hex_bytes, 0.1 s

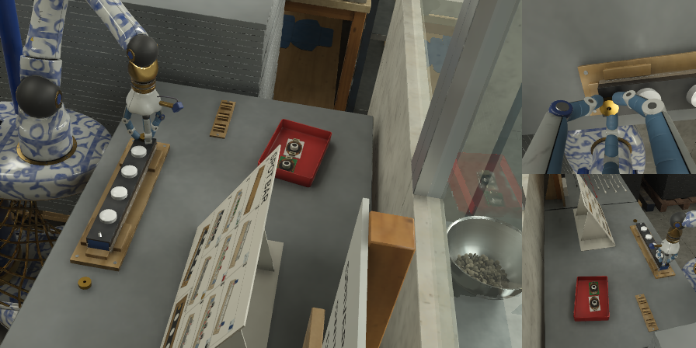R -204 1044 1328, 0 100 0, -71 0 -70, 21, tips 0 -18 146, 18 4 146, -14 14 146. Base. Camera 1110, 6 65 76, 100 -10 0

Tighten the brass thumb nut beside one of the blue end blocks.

800800800800800800D528007F4802800800800800800800800800800
